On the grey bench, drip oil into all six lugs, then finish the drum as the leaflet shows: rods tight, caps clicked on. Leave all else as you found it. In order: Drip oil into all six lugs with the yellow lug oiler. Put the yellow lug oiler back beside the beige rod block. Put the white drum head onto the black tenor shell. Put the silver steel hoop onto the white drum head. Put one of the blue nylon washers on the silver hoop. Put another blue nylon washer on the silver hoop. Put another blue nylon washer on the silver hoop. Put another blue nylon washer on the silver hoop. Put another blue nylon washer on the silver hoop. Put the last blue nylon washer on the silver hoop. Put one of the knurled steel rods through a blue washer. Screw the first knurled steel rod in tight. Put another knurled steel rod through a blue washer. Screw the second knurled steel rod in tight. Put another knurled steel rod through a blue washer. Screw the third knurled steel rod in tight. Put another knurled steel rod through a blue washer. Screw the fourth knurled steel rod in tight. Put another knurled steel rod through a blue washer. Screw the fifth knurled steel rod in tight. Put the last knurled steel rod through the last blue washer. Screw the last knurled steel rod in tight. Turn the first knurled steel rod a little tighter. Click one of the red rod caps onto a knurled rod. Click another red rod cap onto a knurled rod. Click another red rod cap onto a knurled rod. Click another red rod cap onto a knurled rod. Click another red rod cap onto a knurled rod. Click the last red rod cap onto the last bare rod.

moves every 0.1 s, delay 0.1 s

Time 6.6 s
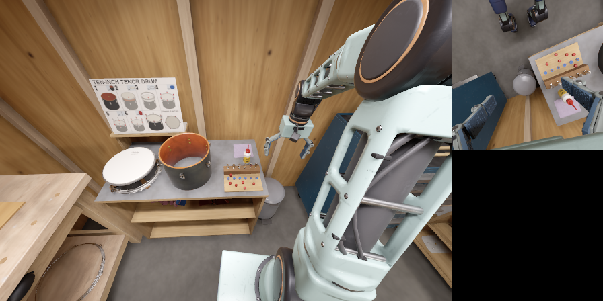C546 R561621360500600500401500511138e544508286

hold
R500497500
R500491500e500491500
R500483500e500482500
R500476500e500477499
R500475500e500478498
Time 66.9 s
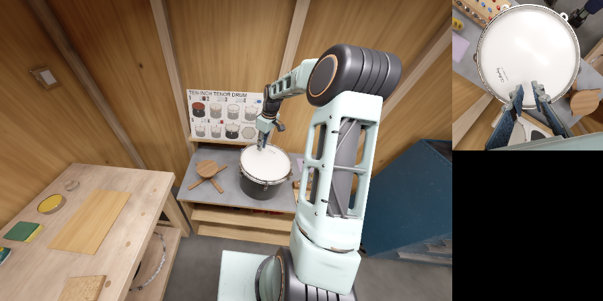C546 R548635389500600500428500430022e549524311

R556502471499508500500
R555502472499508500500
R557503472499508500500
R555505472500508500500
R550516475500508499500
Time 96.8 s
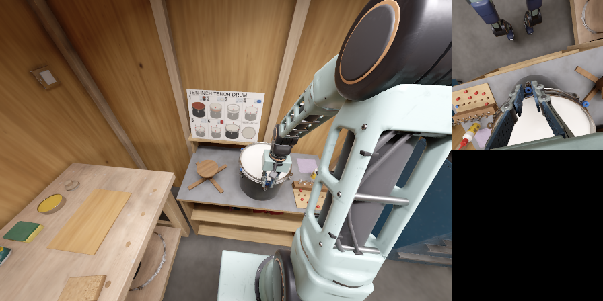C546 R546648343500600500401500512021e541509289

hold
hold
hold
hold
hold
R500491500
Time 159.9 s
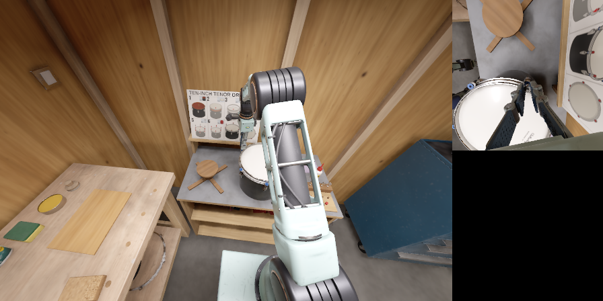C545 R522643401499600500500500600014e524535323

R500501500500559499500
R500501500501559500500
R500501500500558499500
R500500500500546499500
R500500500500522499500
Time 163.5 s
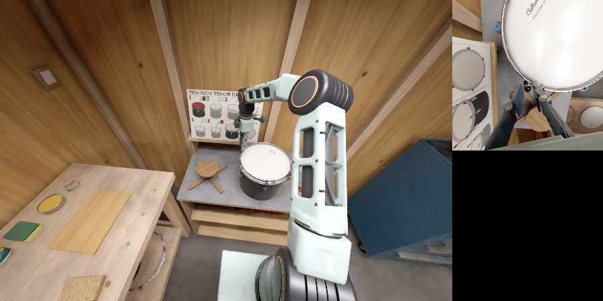C546 R522642401500600500532500405023e549539325

R500500500499441500500
R500500500500441501500
R500500500500455501485
R500500500500479500500
R500501500500495500500
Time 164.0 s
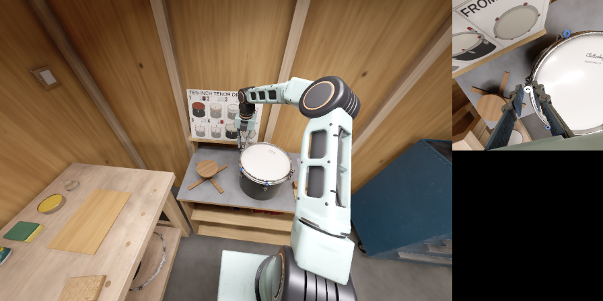C546 R522642401500600500598500478022e556543326

hold
R499500500500500500500
hold
R499501500500513500500
R499501500500537500500
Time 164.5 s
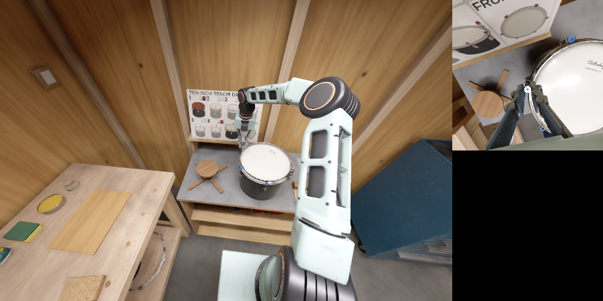C546 R522642402500600500599500483014e556543326

R499501500500553500500
R499501500500559500500
R499501500500560500500
R499501500500559500500
R499501500500558500500e487494499
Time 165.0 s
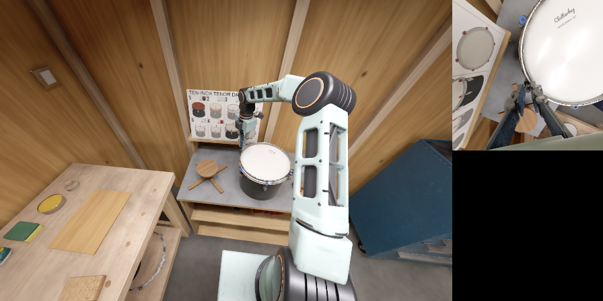C545 R522642402500600500547500412014e550539325

R498501500500559499500
R498501500500559499500
R499501500500559500500
R499501501500559500500
R499501501500559500500
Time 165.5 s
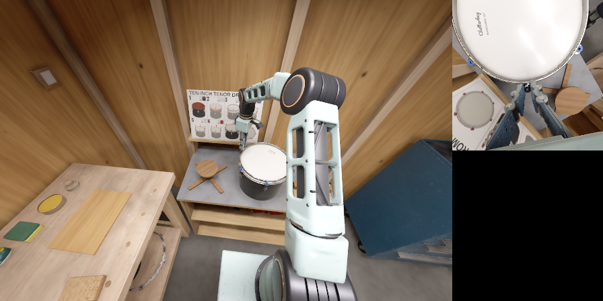C545 R522643401500600500443500418014e542536324

R499501501500558500500
R499501501500559500500
R499501501500559500500
R499501501500559499500
R499501501500559499500
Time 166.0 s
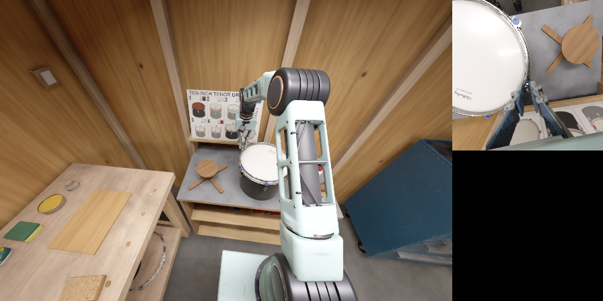C545 R522643401499600500401499514014e533535324

R499501501501559500500
R500501501501558500500
R500501501500558499500
R500501501500558499500
R500501501500559499500
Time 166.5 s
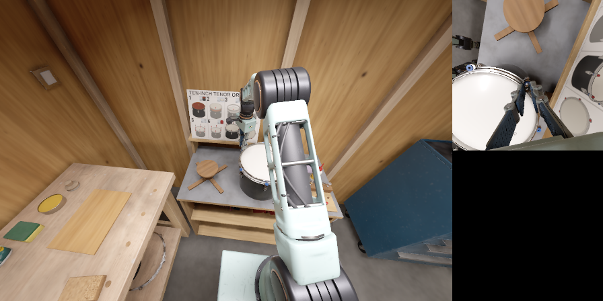C545 R522643401499600500467500594014e525535323

R500501500500559500500e488502499
R500501500500559500500
R500501500500559499500
R500501500500559499500
R500501500500545499500
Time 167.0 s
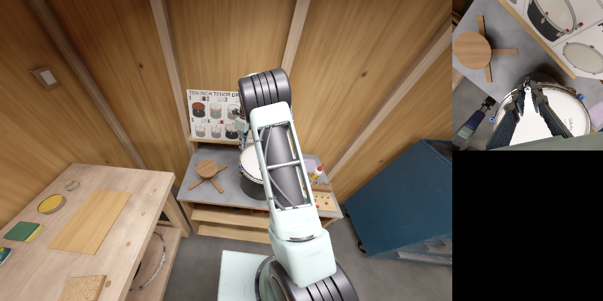C546 R522643401499600500570501571014e517537322

R500501500500523500500
hold
hold
R500501500500499500510
R500501500500499500508
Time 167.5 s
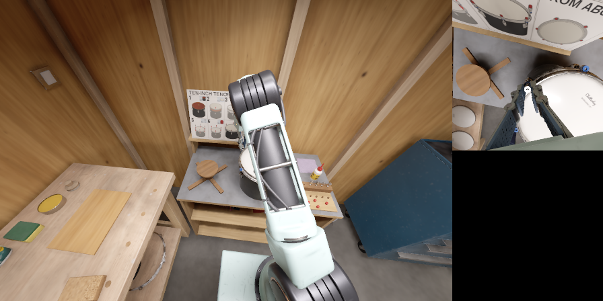C545 R522643401499600500593501537014e514538322

hold
hold
R500499500500496500500
R500499500500476500500
R500500500500454500500
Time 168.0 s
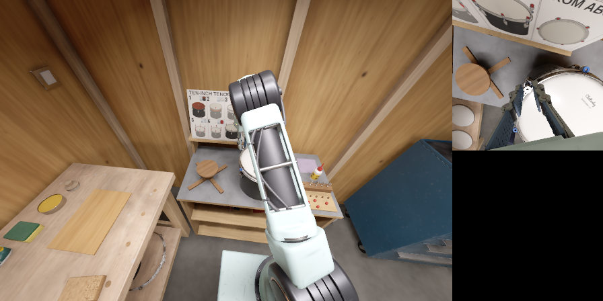C546 R522643401499600500592501538023e514538322

R500500500500444500500
R500500500500441500500
R500500500500441500500
R500500500500441500500
R500500500500441500500
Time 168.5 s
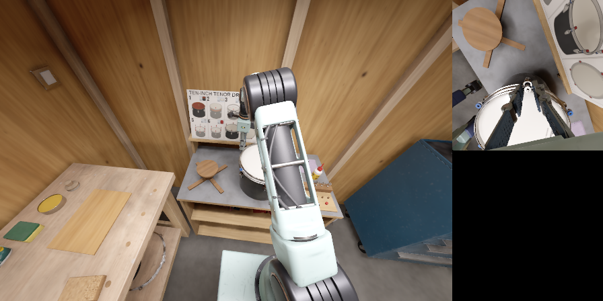C546 R522643401500600500517500599023e521536322

R500500500500441501500
R500500500500441501500
R501500500500442500500
R500500500500441500500
R499500500500441500500
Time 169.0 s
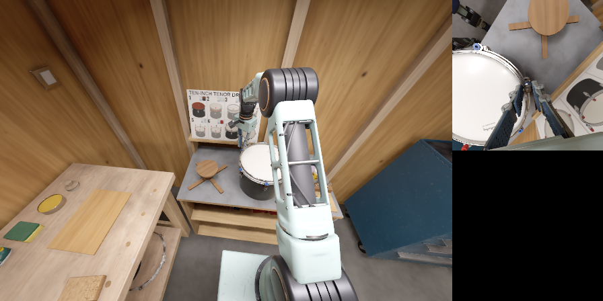C546 R522643401500600500427499568023e530535323

R500500500500442500500
R500500500500442500500
R500500500499442500500
R500500500499442500500
R500500500500441500500
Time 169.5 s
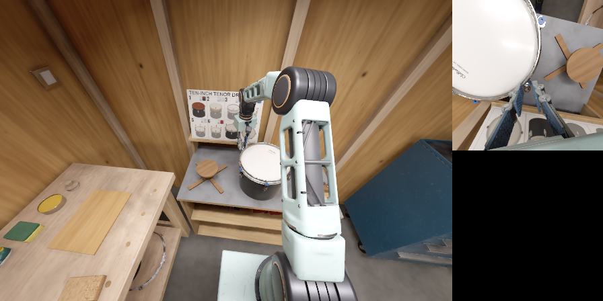C546 R522643401500600501406500466023e538536324

R500500500500441500500
R500500500500441500500
R500500500500442500500
R500501500500441500500e519508503
R500500500500441500500
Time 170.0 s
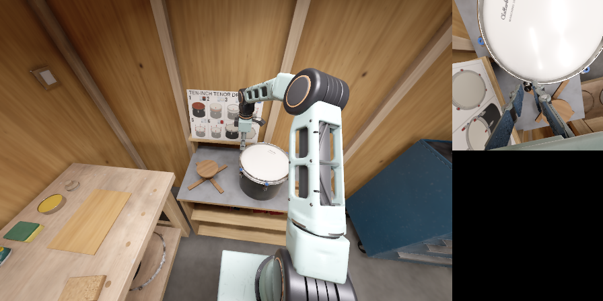C546 R522643401500600500488500401023e546538325

R500500500500441500500
R500500500499442500500
R500500500499442500500
R500500501500445501485
R500500500500465501500
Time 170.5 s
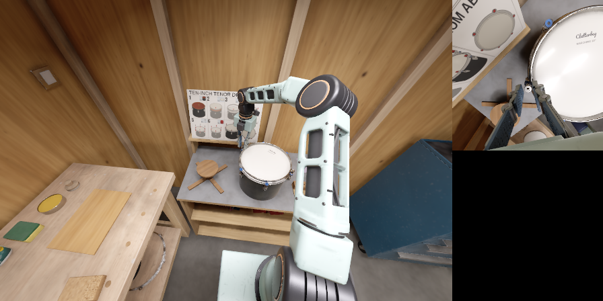C545 R522643402501600500583500444023e554542326

hold
R499500500500499500500
hold
hold
R499500500500504500500
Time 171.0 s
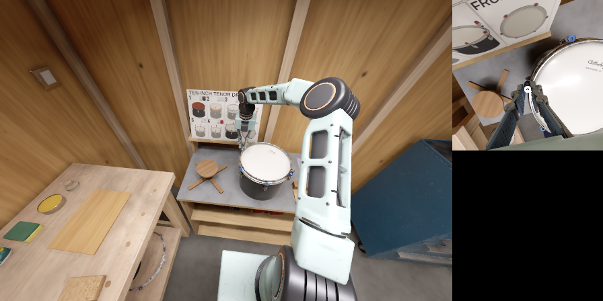C546 R522643401500600500599500483014e557544326

R499500500500524500500
R499501500500546500500
R499501500500557500500
R499501500500559500500
R499501500500558499500
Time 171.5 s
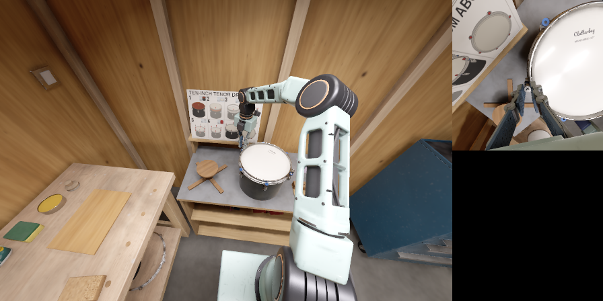C545 R522643402500600500573500432014e553541326

R499500500500559499500
R499501500500558500500
R499501500500559500500
R499501500500559500500
R499501500500559500500
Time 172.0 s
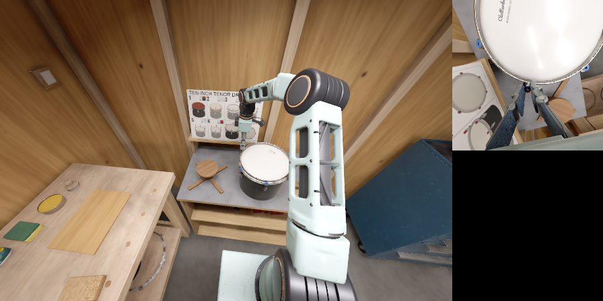C545 R522643401500600500473500404014e544537325

R499501500500559500500
R499501501500558500500e487498499
R499501501500559500500
R499501501500560500500
R499501501500559500500
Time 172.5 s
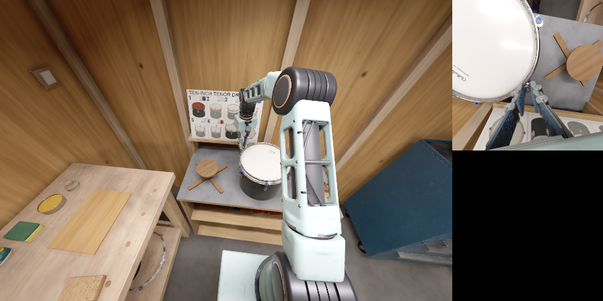C545 R522643401499600500402500481014e536535324

R499501500500558500500
R499500500500558500500
R499500500500560500500
R499500501500559500500
R499500501500560500500
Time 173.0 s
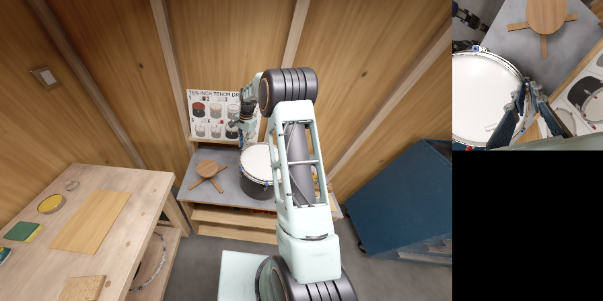C546 R522643401499600500430499571015e528535323

R500500500500560500500
R500500500500559499500
R501500500500559499500
R501500500500560499500
R501500500500559500500
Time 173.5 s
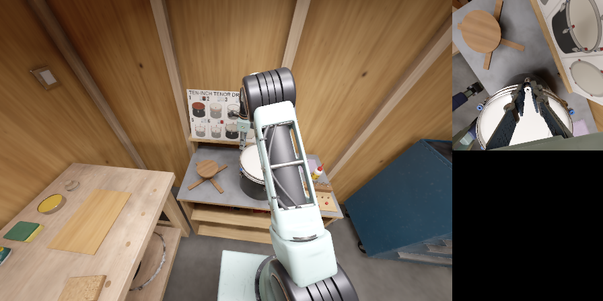C546 R522643401500600500542500591015e519536322

R501500500500555500500
R500500499500536499500
hold
R500500500500502500500
hold
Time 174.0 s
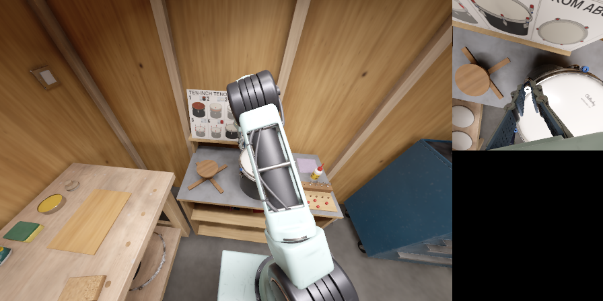C546 R522643401500600500593500538015e513538322

R500500500500500500516
hold
hold
hold
R500499500
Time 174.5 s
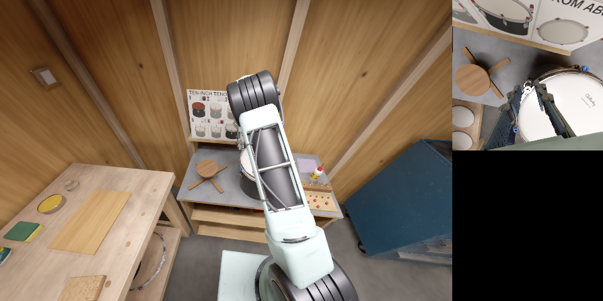C546 R522643401500600500593500538031e513538322

R500491500
R502481499500497500494
R510471497500483500500
R520467493500466500500
R535480488500454500500
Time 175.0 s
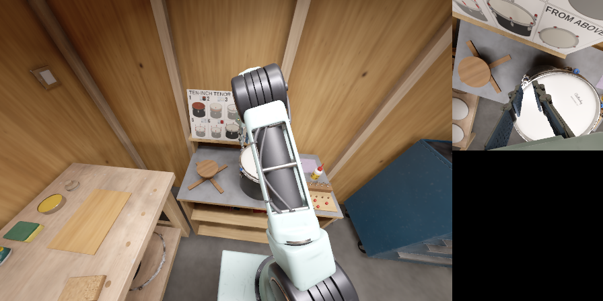C546 R525634400500600500585500553025e515534319

R547498484499448500500
R553507483499445500500
R553508483499445500500
R552507482500444500500
R552507482500444500500
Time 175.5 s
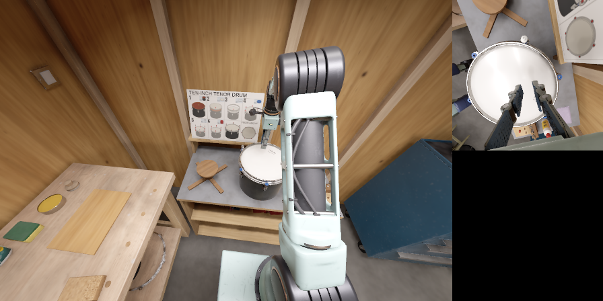C545 R550633392500600500502500600025e532526315

R554507482500444500500
R552508482499445500500
R552508482499444500500
R552510482500444500500
R551515483500444500500
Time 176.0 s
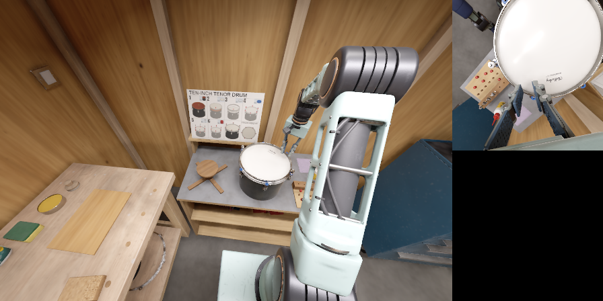C546 R576637383500600500420500561025e552524311

R549522484500444500500
R544528486500445500500
R543534486500444499500e542519496
R539538487500444499500
R537540487500444500500
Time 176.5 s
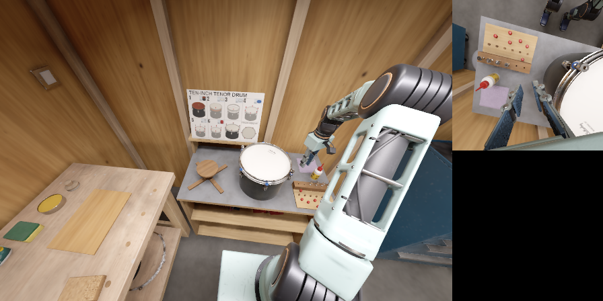C546 R604652374500600500412500452025e573531308

R535539488501446500500
R533539489501448500500
R525530492501460500500
R516520495500473500500
R507509498500486499500
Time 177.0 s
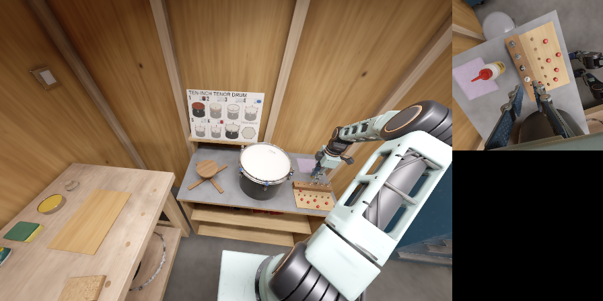C546 R620671369499600500481500402025e593546305

R502503499
hold
hold
R500506499
R499513499
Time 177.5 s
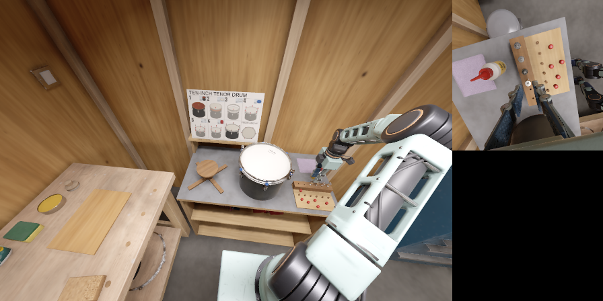C546 R621672368500600500488500401025e595548305

R499517500
R500516500
R501514500
R500512500
R500507500
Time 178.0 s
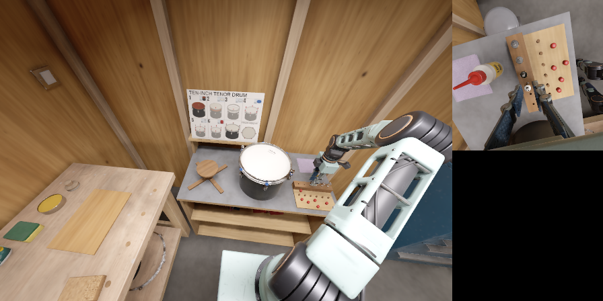C546 R621680368500600500488500401025e596552307

hold
hold
R500500500500500500483
hold
hold
hold
